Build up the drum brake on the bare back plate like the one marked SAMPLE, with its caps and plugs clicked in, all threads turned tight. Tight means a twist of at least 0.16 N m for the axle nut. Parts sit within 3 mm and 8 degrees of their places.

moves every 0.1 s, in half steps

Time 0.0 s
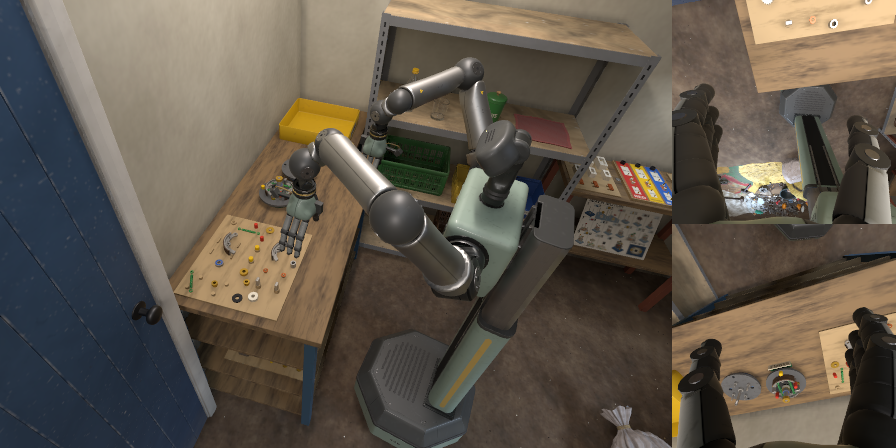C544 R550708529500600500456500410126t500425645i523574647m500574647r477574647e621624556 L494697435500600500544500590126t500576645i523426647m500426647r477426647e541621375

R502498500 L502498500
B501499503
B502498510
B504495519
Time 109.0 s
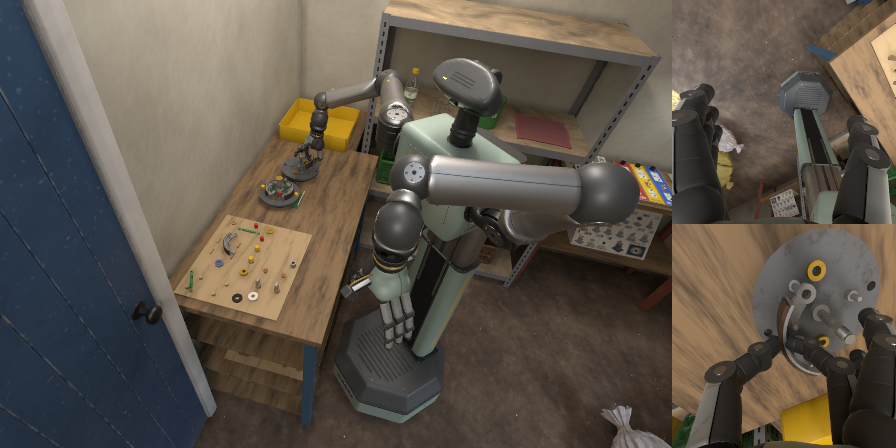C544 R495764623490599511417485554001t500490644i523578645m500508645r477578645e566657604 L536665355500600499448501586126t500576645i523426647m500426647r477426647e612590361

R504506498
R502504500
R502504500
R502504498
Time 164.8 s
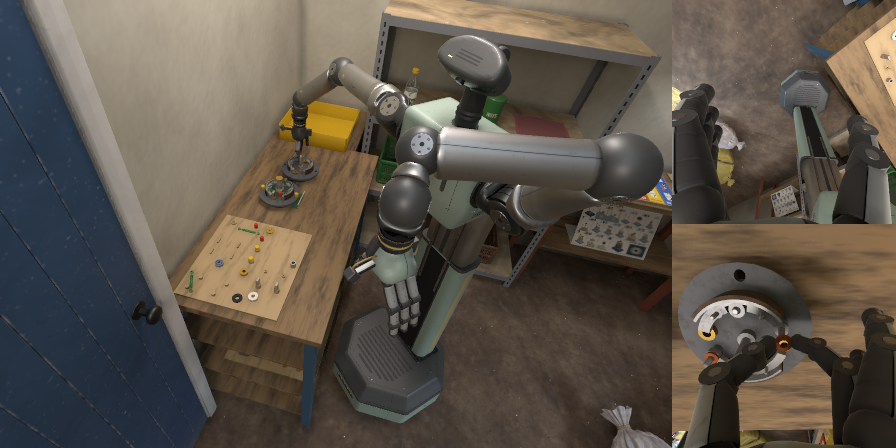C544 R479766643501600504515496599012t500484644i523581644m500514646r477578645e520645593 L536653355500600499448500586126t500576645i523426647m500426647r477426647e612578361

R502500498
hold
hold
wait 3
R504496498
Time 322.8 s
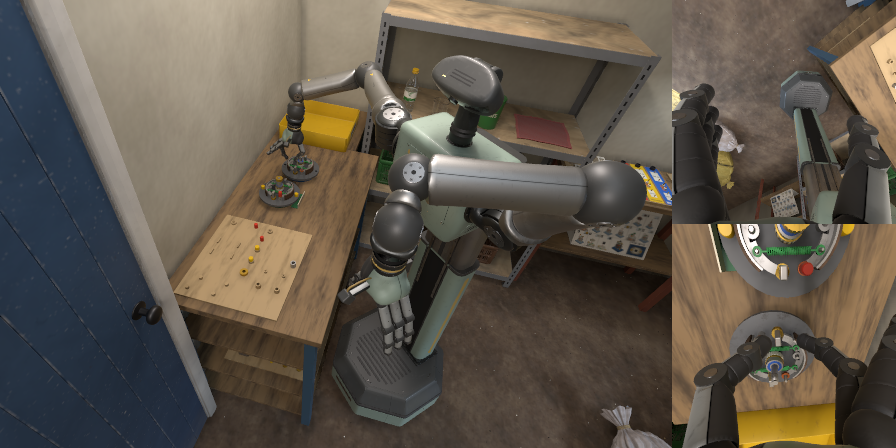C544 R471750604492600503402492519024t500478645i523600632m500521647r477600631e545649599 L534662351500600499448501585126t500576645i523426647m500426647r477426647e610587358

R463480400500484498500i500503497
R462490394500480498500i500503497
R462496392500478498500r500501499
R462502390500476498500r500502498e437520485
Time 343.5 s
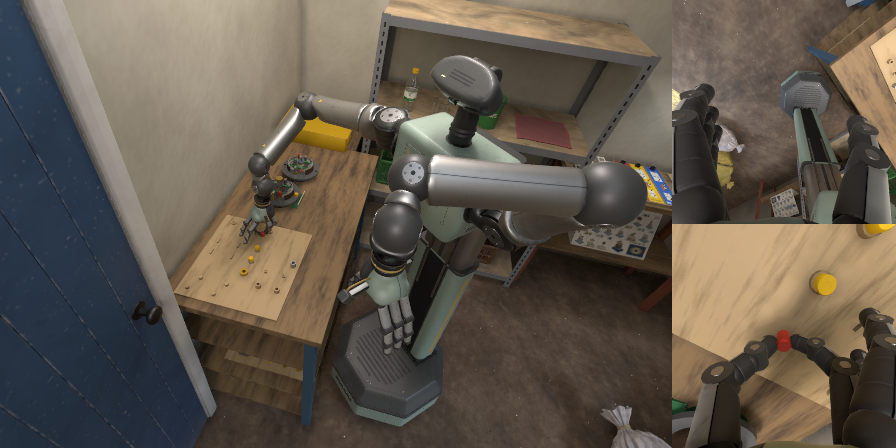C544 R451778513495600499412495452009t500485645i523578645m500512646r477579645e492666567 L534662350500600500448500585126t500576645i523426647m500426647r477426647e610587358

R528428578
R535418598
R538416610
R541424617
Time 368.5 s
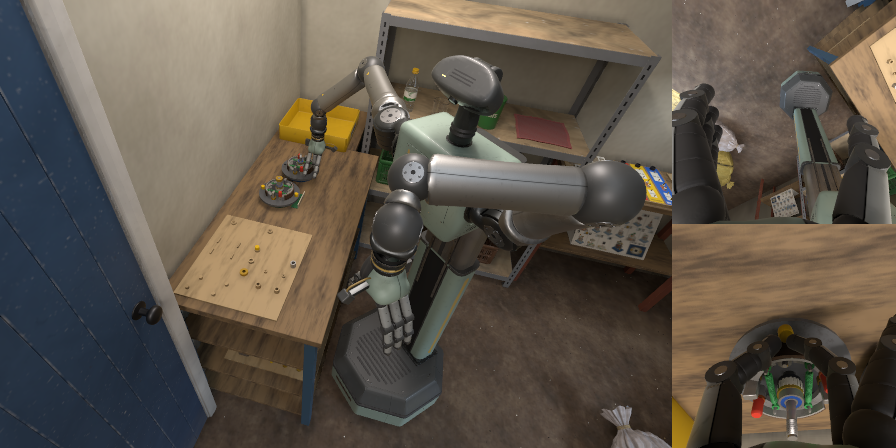C544 R500772625501600502472503404003t500489645i523599632m500509647r477603629e547644599 L534662351500600499448501585126t500576645i523426647m500426647r477426647e610587358

Rt500505500m500495500
Rt500502499m500497499
R502504500t500505498i500501499m500492497r500498502
R502508500i500497502m500493497r500494505
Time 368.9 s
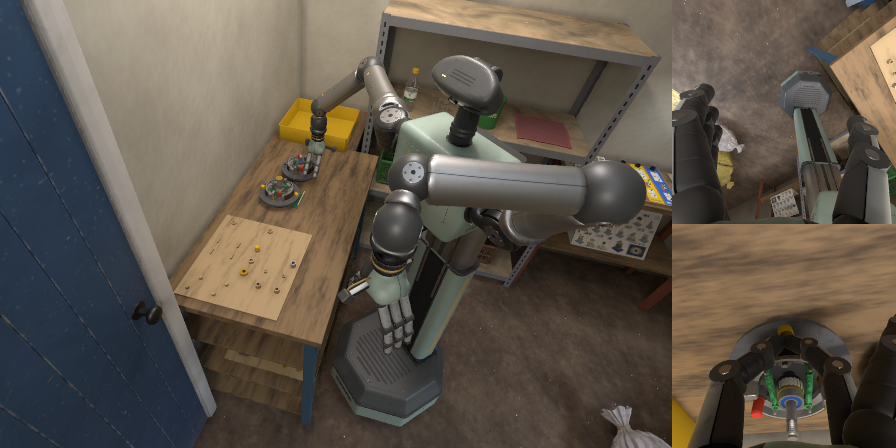C544 R500772625501600502472503404000t500492645i523599632m500506647r477603629e546645599 L534662351500600499448500585126t500576645i523426647m500426647r477426647e610587358

R502510500t500504499m500494498r500494505
R504510500i500498501r500495504
R504514500r500496503
R502518502t500507497i500503498m500492497r500495503
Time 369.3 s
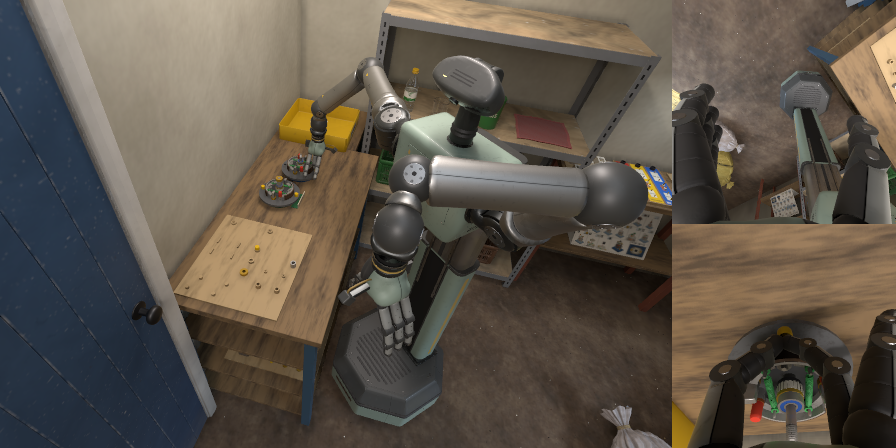C544 R500773624500600502472502404000t500491645i523592638m500504645r477596634e545646599 L535662350500600500448500585126t500576645i523426647m500426647r477426647e610587358

Ri500501499m500492497r500493505
Ri500499500r500493504
Ri500497502r500493504
Ri500497502r500495503
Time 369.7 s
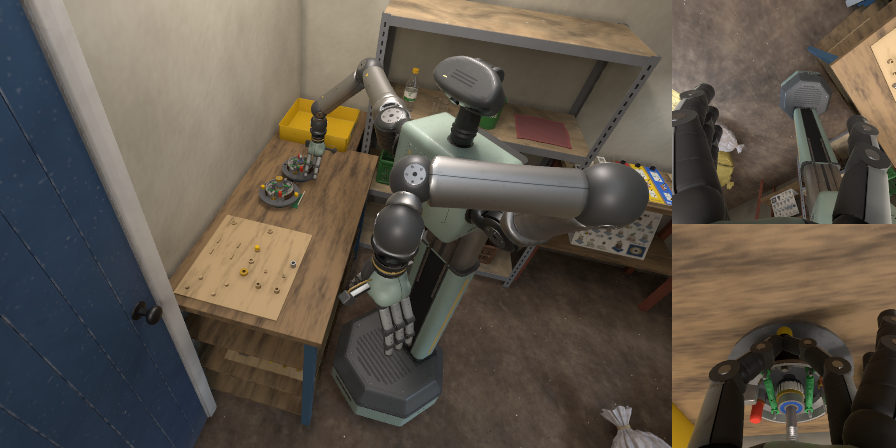C544 R500773625500600502472503404000t500491645i523591638m500504644r477588640e545646599 L535663350500600500448500585126t500576645i523426647m500426647r477426647e610587358

R504510500t500505498i500501499m500496499r500501499
R504504500t500501499i500508494m500501501r500509494
R504498500t500495500i500510492m500508502r500513491
R502492500t500498500i500511491m500505502
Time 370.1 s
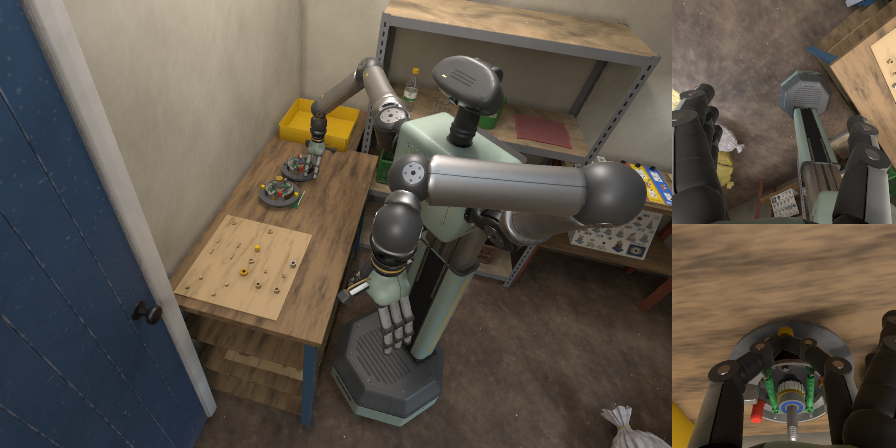C544 R500773625501600502472503404000t500490645i523596635m500505645r477593636e546645599 L534662351500600499448501585126t500576645i523426647m500426647r477426647e610587358

R502488498t500495500m500508502r500508494
R504486498t500493500i500504497m500509501r500505496
R504488498t500491500m500510500
R504492500
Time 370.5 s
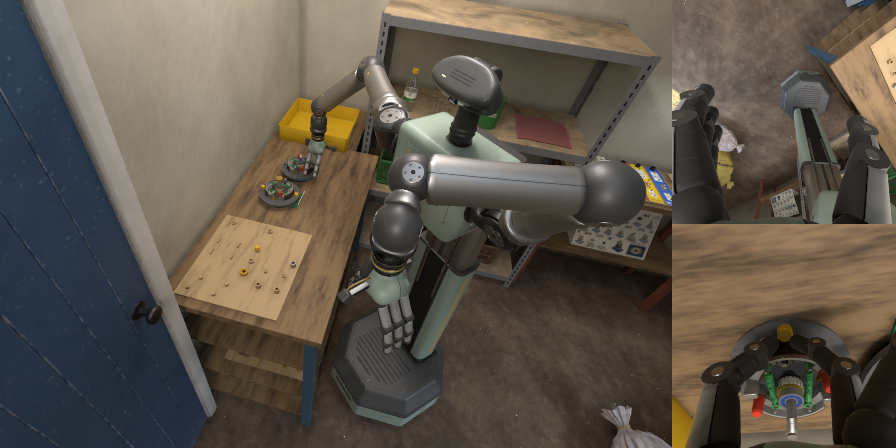C544 R500771625501600502472502404013t500484645i523603629m500515647r477602630e547644599 L534662351500600500448500585126t500576645i523426647m500426647r477426647e610587358

Rt500495500r500501499
R502498500
hold
hold
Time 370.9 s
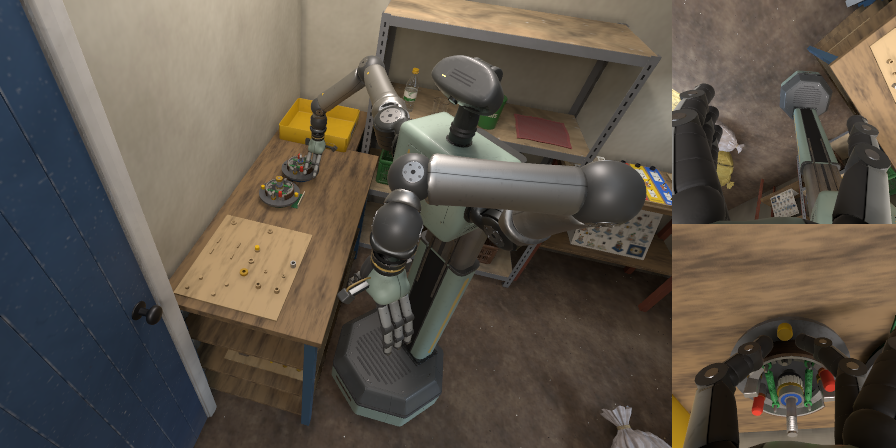C544 R500771625501600502472502404022t500479645i523603629m500519647r477602629e547644599 L534662351500600499448501585126t500576645i523426647m500426647r477426647e610587358

R502490494t500498500m500502500
R497482484
R490470467500496500500t500498500
R480460447500494500500
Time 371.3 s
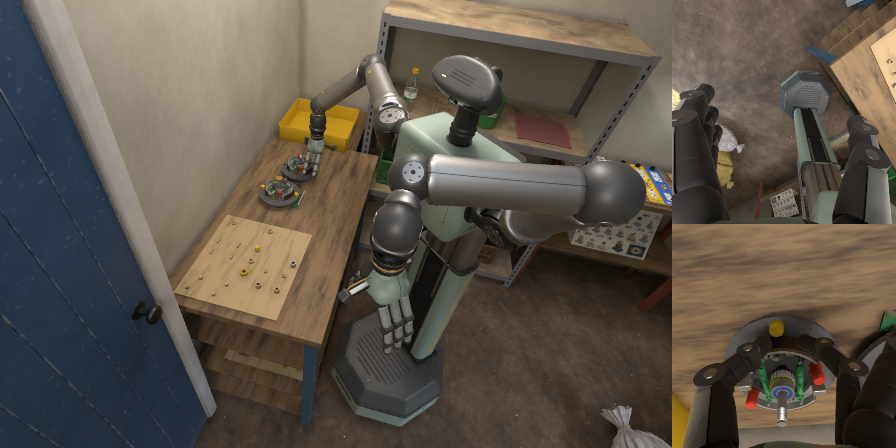C544 R499767621501600502473502404025t500478645i523603629m500521647r477602629e548642598 L534662351500600499448501585126t500576645i523426647m500426647r477426647e610587358

R470458424500494500500e510486499
R463464406498490500500
R458476395498488500500
R456488387500486500500
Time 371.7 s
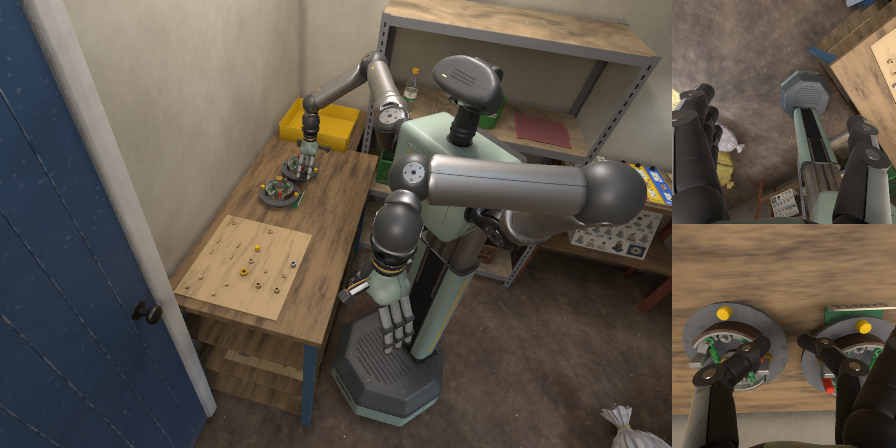C544 R491760601501600502480502402026t500477645i523603629m500521647r477602629e547640598 L534662351500600499448501585126t500576645i523426647m500426647r477426647e610587358

R454496385498482500500
R453498383498480500500e447528494
R456498385498478500500
R454498385498476500500
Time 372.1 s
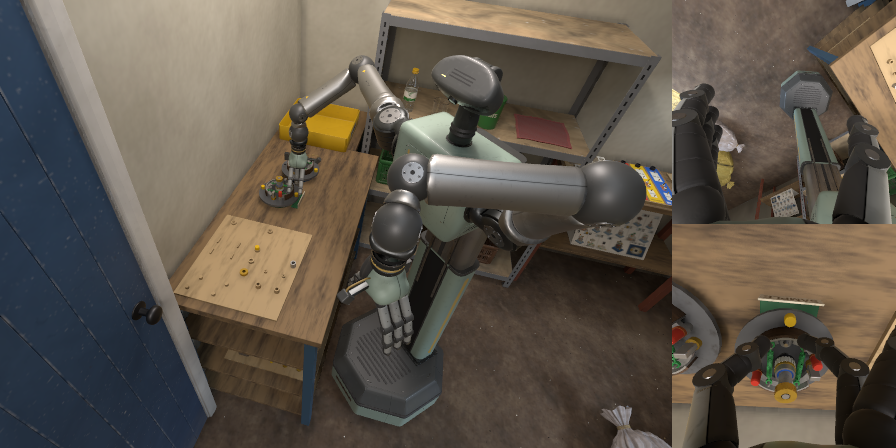C544 R480760575500600501495501400026t500477645i523603629m500521647r477602629e536644596 L534662351500600499448501585126t500576645i523426647m500426647r477426647e610587358

R456498385498474500500
R455498383498472500500
R456498387498474500500
R454498385498476500500
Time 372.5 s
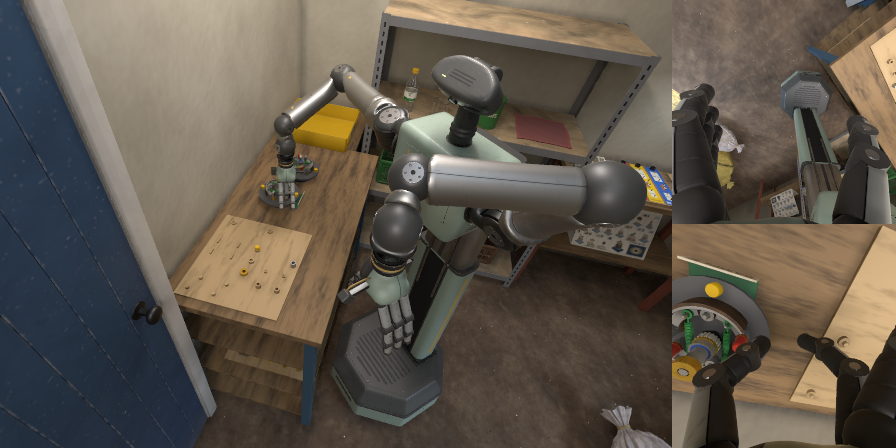C544 R471760553501600499512499401026t500477645i523603629m500521647r477602629e519652590 L534662351500600499448501585126t500576645i523426647m500426647r477426647e610587358

R454498385498478500500
R454500385498480500500
R456504385498482500500
R456508387500484500500
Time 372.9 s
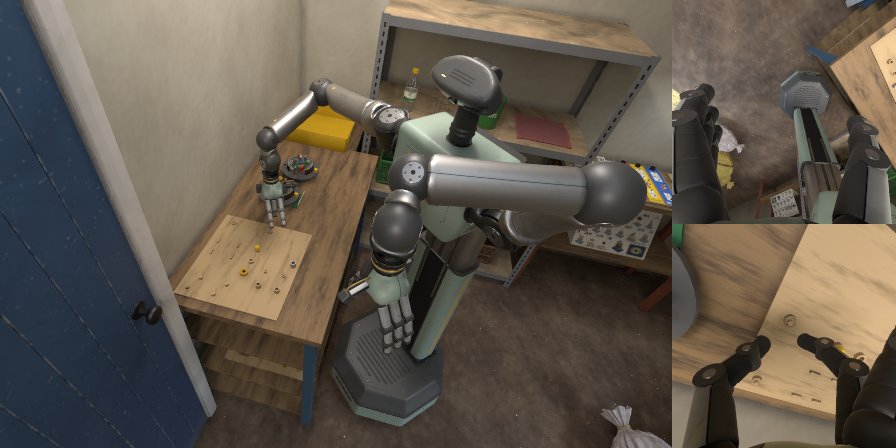C544 R460761527502600498529497404026t500477645i523603629m500521647r477602629e501661577 L534662351500600499448501585126t500576645i523426647m500426647r477426647e610587358

R458520391500486500500e426534417
R463534400500490500500e434532413
R468538420500492500500e450530423
R478540439
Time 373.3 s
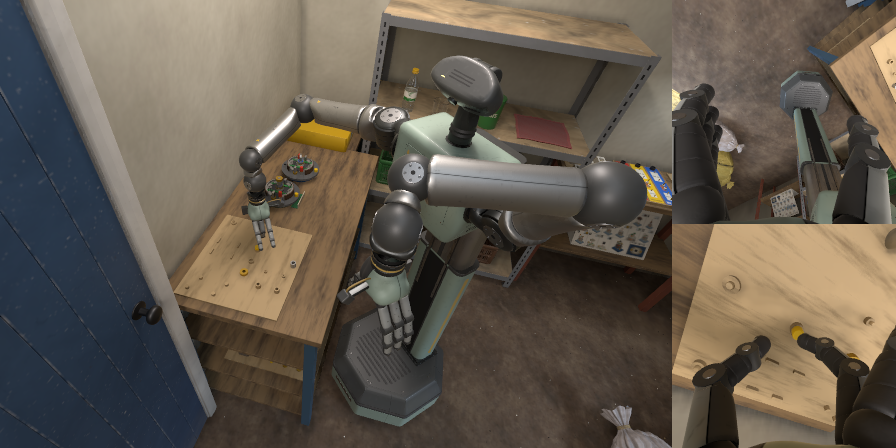C544 R450769502503600498538497408026t500477645i523603629m500521647r477602629e487668559 L534662350500600499448501585126t500576645i523426647m500426647r477426647e610587358

R487528463498496502500
R497512482
R500504494
hold
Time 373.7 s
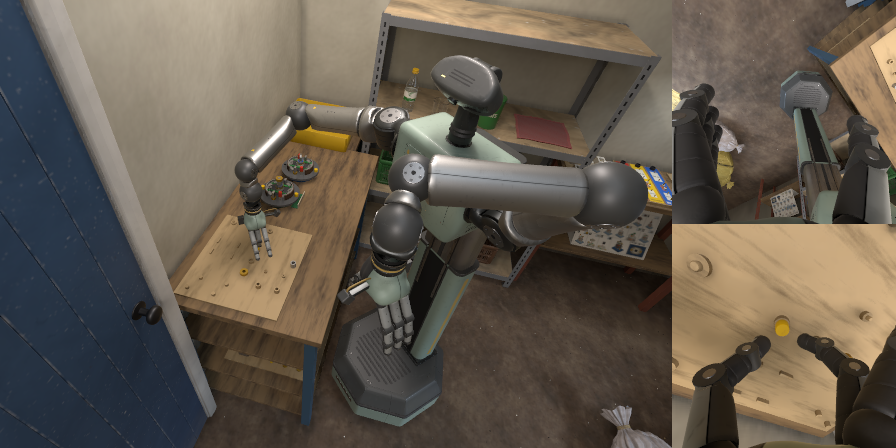C544 R448773496502600497540497408026t500477645i523603629m500521647r477602629e484671554 L534662351500600499448500585126t500576645i523426647m500426647r477426647e611587358

hold
hold
R502506498
R502512500
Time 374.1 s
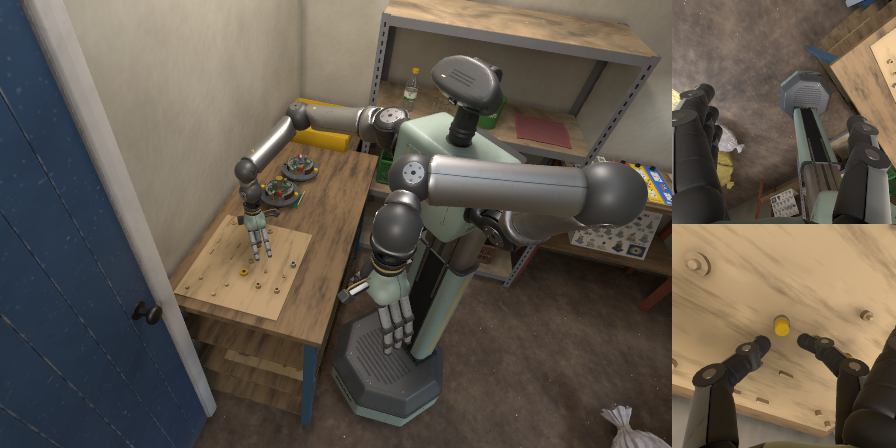C544 R448774496502600497540497408026t500477645i523603629m500521647r477602629e484671553 L534662351500600500448500585126t500576645i523426647m500426647r477426647e611587358

R504518500
R502520500
R502520500
R502516500
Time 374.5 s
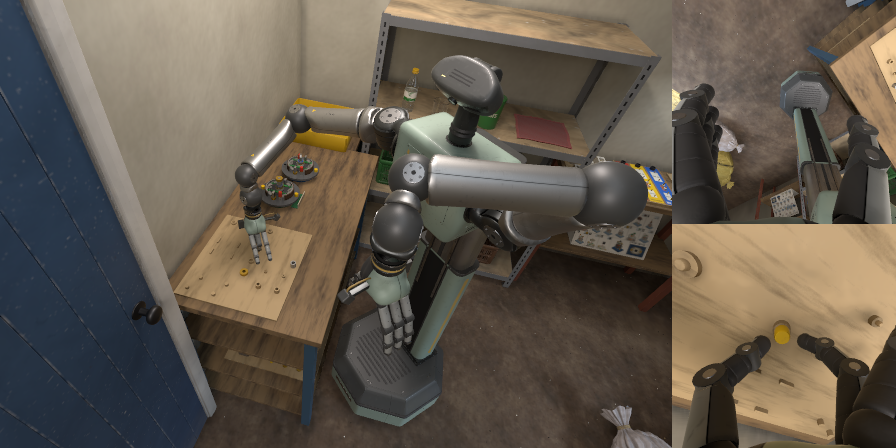C544 R448778496502600497540496408026t500477645i523603629m500521647r477602629e484673552 L534662351500600499448500585126t500576645i523426647m500426647r477426647e611587358

R502512500
R502506500
R502502500
hold
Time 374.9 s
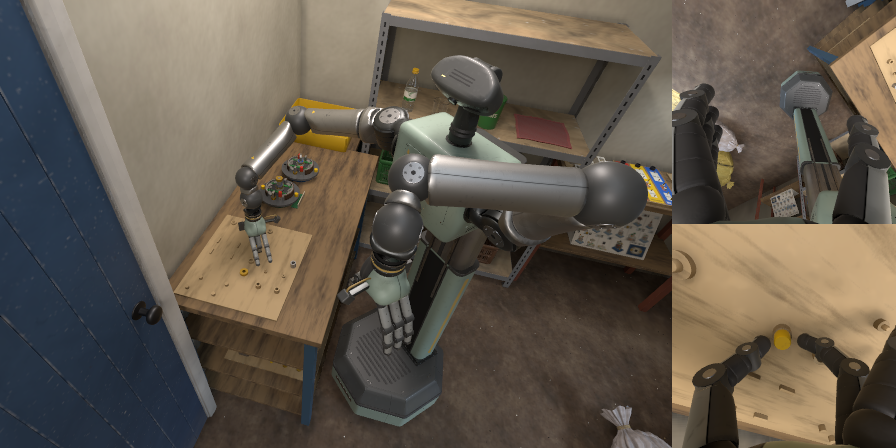C544 R448781496502600497540497408026t500477645i523603629m500521647r477602629e484674552 L534662351500600500448500585126t500576645i523426647m500426647r477426647e611587358

hold
Rt500502500m500498500
Rt500506500m500495500
Rt500509500m500492500
Rt500505500m500495500
Rt500505500m500495500
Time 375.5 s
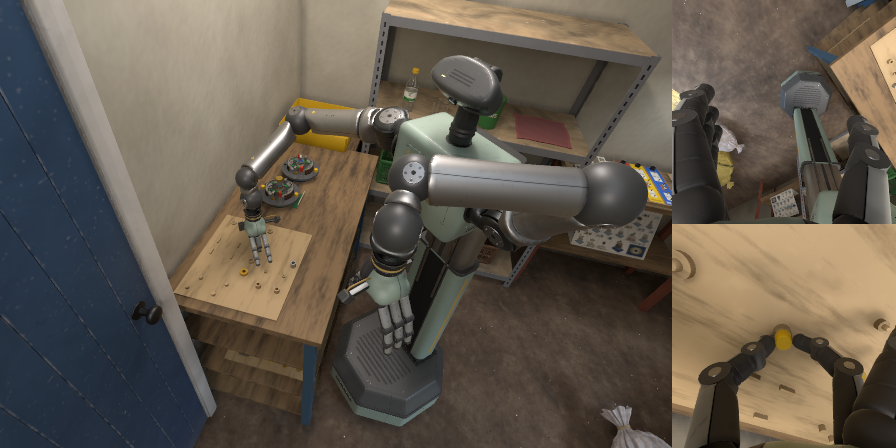C544 R448781496502600497540497408015t500483645i523603629m500516647r477602629e484674551 L534662351500600500448500585126t500576645i523426647m500426647r477426647e611587358

Rt500502499m500497499
Rt500507497i500498502m500490496r500497503
Rt500511495i500495505m500484493r500494505
Rt500512495i500492506m500482492
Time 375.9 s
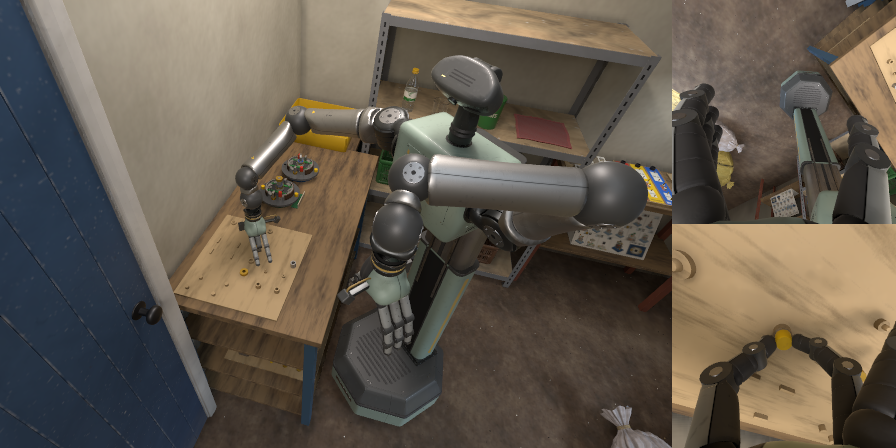C544 R448781496502600497540497408013t500484645i523602630m500515646r477602630e484674552 L534662351500600500448500585126t500576645i523426647m500426647r477426647e611587358

Ri500493506r500494505
Ri500494505r500494505
Ri500493505r500493505
Rr500493505
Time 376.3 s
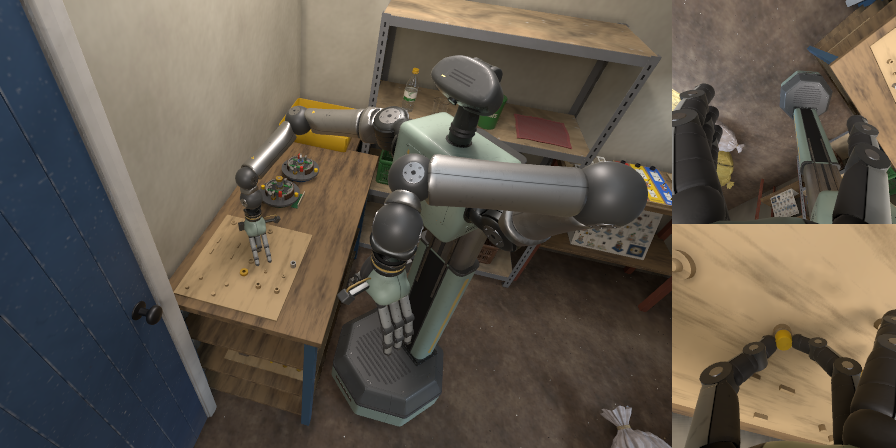C544 R448781496502600497540497408012t500484644i523593637m500514646r477593637e484674552 L534662351500600500448500585126t500576645i523426647m500426647r477426647e611587358

hold
R504496500i500496503r500494503
R504494500i500495503
R502492500
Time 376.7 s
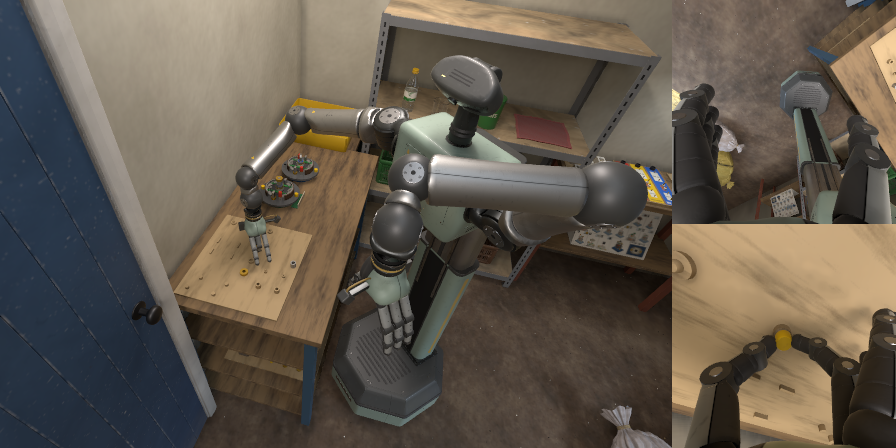C544 R448780496502600497540497408012t500484644i523587641m500514646r477586641e484674552 L534662351500600499448500585126t500576645i523426647m500426647r477426647e611587358

R502490500i500499500r500494503
R502486500i500499500r500494503
R502480502i500498501r500494503
R502464506502498500500
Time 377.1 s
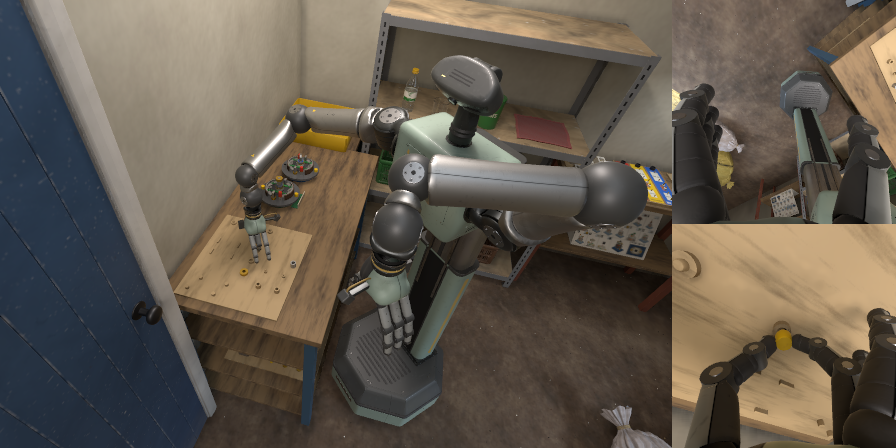C544 R448778496502600497540497408012t500484644i523584642m500514646r477580644e484673552 L534662351500600500448500585126t500576645i523426647m500426647r477426647e611587358

R505446514502494500500i500496502r500498501
R506428534500484500500
R508416556500474500500
R512414581500462500500
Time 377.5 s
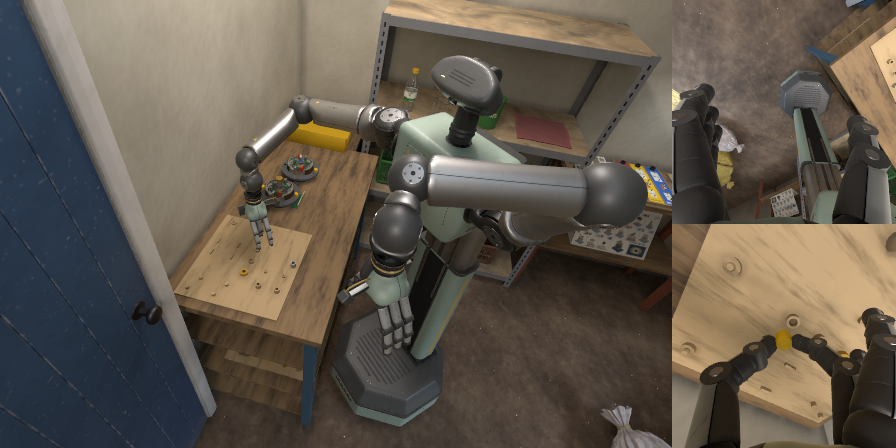C544 R448765501502600498548497412012t500484644i523581644m500514646r477578645e488666560 L534662350500600500448500585126t500576645i523426647m500426647r477426647e611587358

R515420601500452500500i500498501
R516436615500442498500
R515452623500436498500
R515472623500434500500
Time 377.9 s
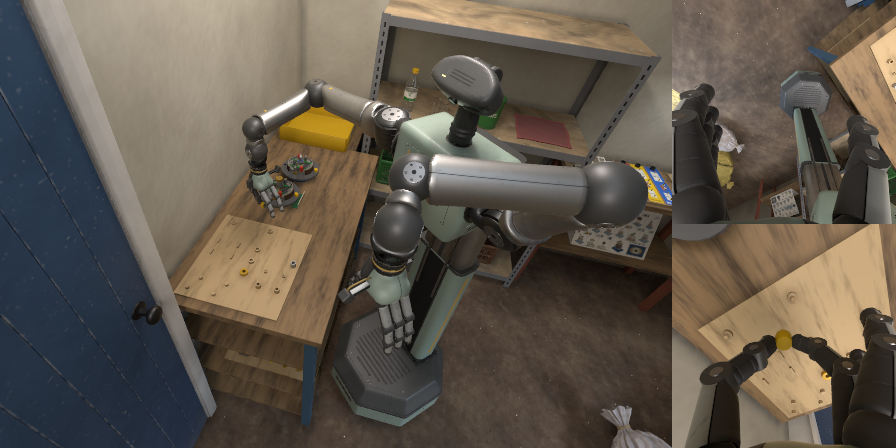C544 R451749528504600499581496442012t500484644i523579645m500514646r477578645e500658576 L534662351500600500448500585126t500576645i523426647m500426647r477426647e610587358

R515486623502434500500
R515494623502434500500
R515498623500432500500
R517498625500432500500
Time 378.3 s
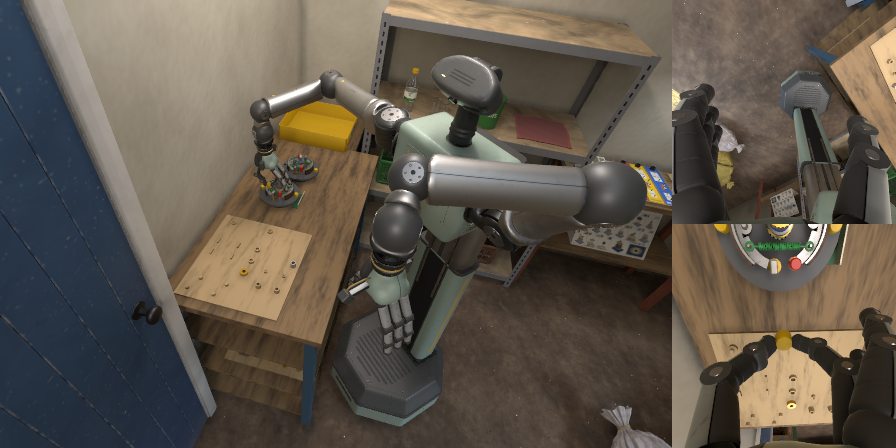C544 R454747556505600501599495489012t500484644i523579645m500514646r477578645e512654586 L534662351500600500448500585126t500576645i523426647m500426647r477426647e610587358

R517498623500434500500e542492525
R517498625502432500500e538490521
R515498623502432500500e529480514
R515500623500432500500e523476510
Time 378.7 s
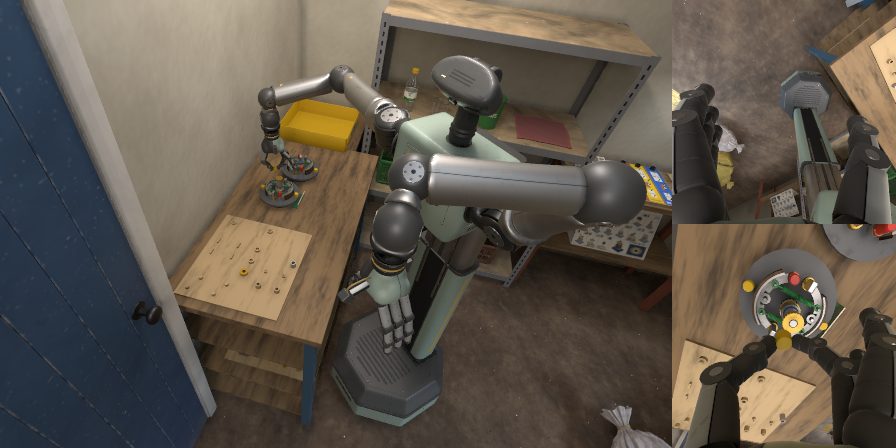C544 R457747580505600503594494533012t500484644i523579645m500514646r477578645e521650591 L534662351500600499448500585126t500576645i523426647m500426647r477426647e610587358

R517504623500434500500
R515512621502434502500
R517528623502434502500
R516546617500438500500
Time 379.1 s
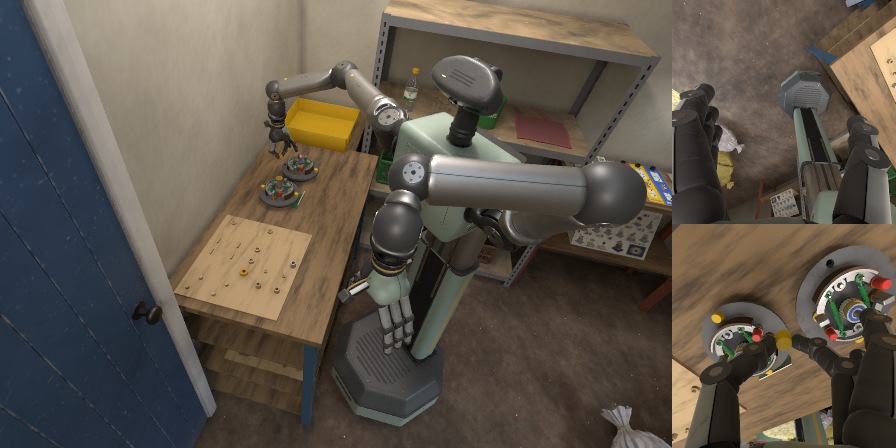C544 R460750612504600506562493578012t500484644i523579645m500514646r477578645e523648592 L534662351500600500448500585126t500576645i523426647m500426647r477426647e610587358

R514558605500446500500
R510566585502456502500
R509566564502468502500
R507558538502480502500
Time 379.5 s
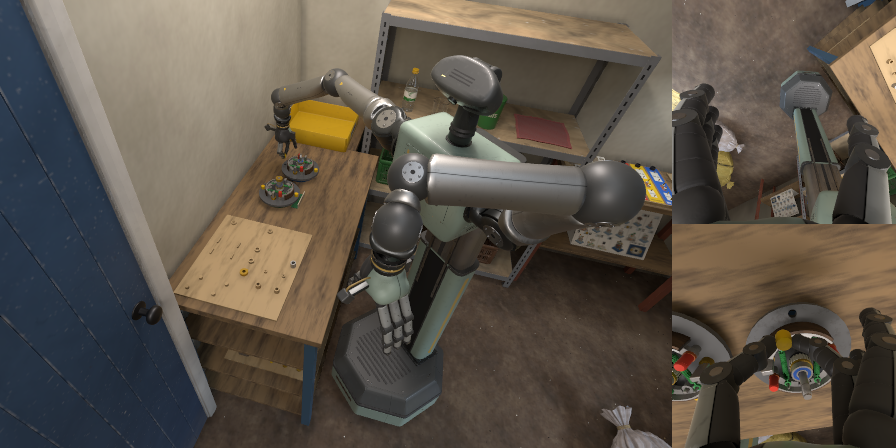C544 R462762630503600506535493593012t500484644i523579645m500514646r477578645e515655588 L534662351500600499448500585126t500576645i523426647m500426647r477426647e610587358

R505546518502490502500
R504528506
R504514500500500500500
R504506500
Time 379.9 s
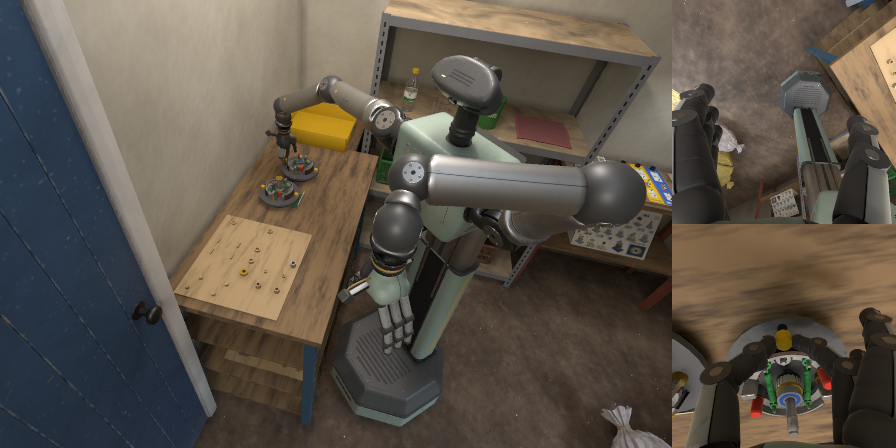C544 R462772634502600507528493596012t500484644i523579645m500514646r477578645e511660585 L534662351500600500448500585126t500576645i523426647m500426647r477426647e610587358

R502502498
hold
hold
hold
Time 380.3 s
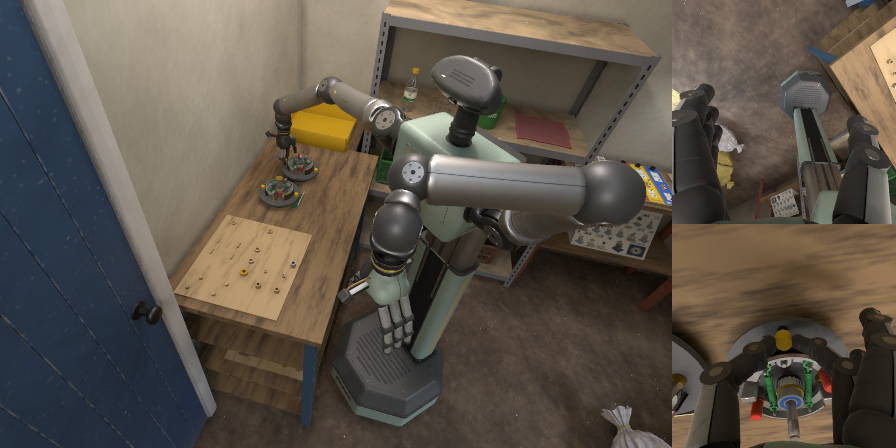C544 R462772634502600507528493596012t500484644i523579645m500514646r477578645e511660585 L534662351500600499448501585126t500576645i523426647m500426647r477426647e610587358

R502500500
R502504500
R502506498
R502506498
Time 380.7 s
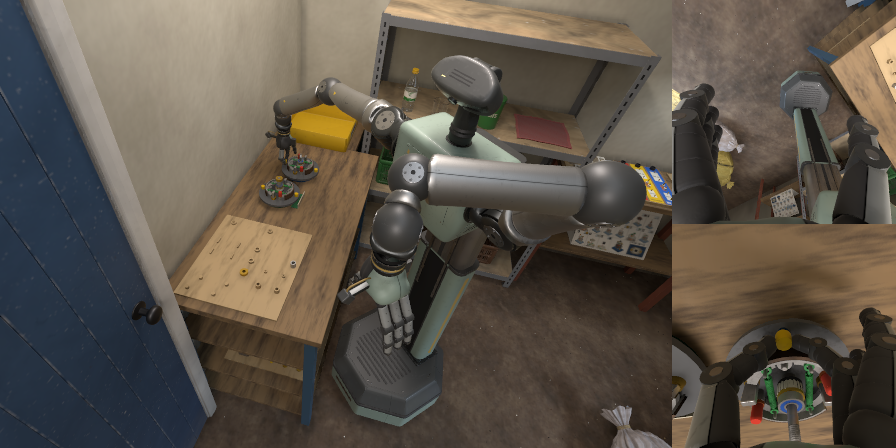C544 R462774634502600507528493596012t500484644i523579645m500514646r477578645e511661585 L534662351500600499448501585126t500576645i523426647m500426647r477426647e610587358

R504504500
R504502500
R504500500
hold
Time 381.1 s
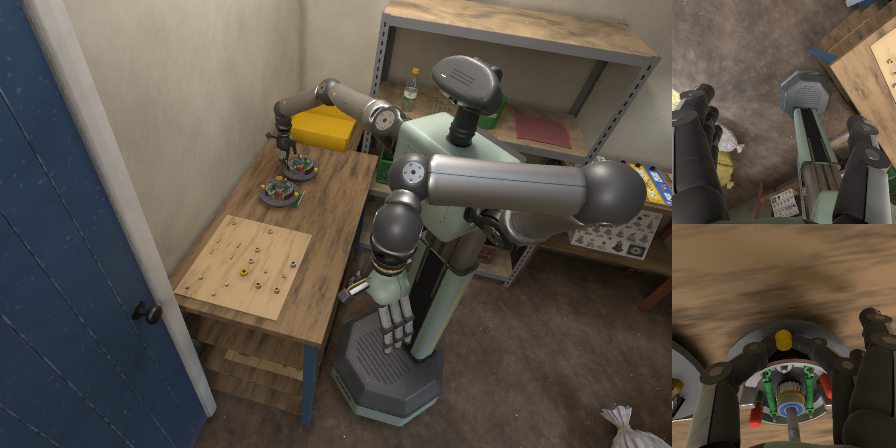C544 R462774634502600507528493596012t500484644i523579645m500514646r477578645e510662584 L534662351500600499448500585126t500576645i523426647m500426647r477426647e610587358

R502500498
hold
hold
R502504498504500500500t500514494i500500499m500478490r500501499
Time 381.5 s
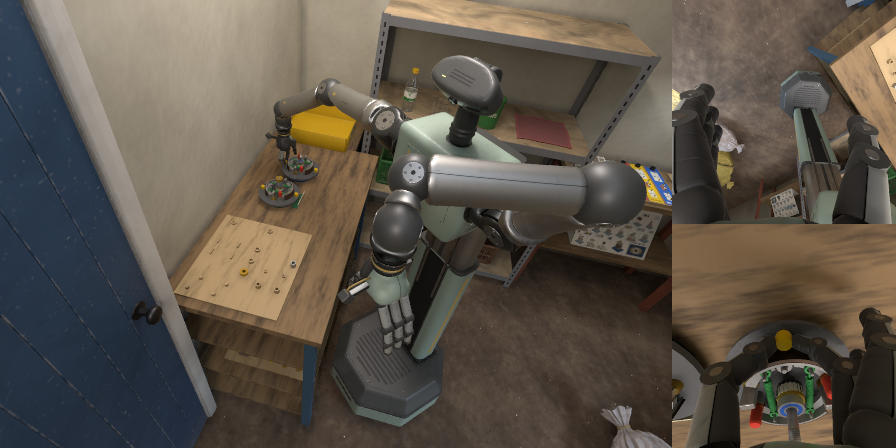C544 R462774634502600507528493596012t500485644i523579645m500514646r477578645e510662584 L534662351500600499448500585126t500576645i523426647m500426647r477426647e610587358

R502508498508500497500t500523489i500502499m500466480r500503499
R502510498508500497500t500528484i500501499m500459472r500502499
R502512498506498498500t500528484r500501500
R502516498506498498500i500499501r500498501
